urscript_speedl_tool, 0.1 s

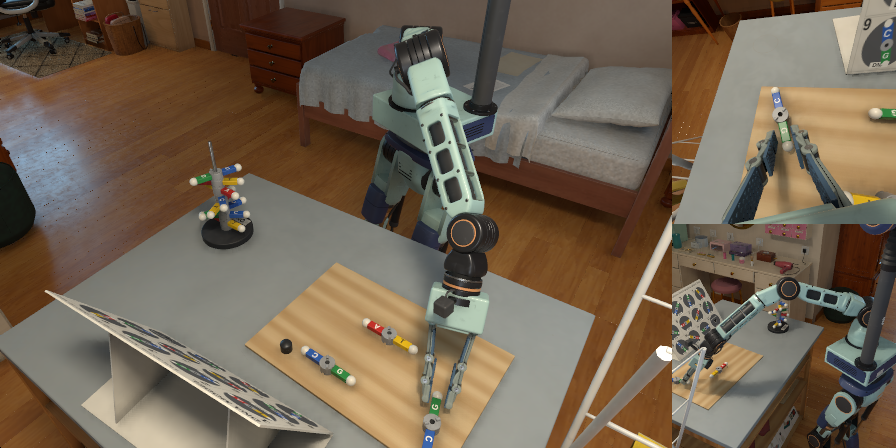R 164 755 475, -19 83 -52, -95 -1 32, 26. Base. Camera 1641, -1 63 78, 100 2 0

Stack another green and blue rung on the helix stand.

speedl(in_tool([0.004, -0.001, 0.034, 0.00, 0.00, 0.00]), a=5)
rq_move(207)
set_base([0.000, 0.000, 0.00])
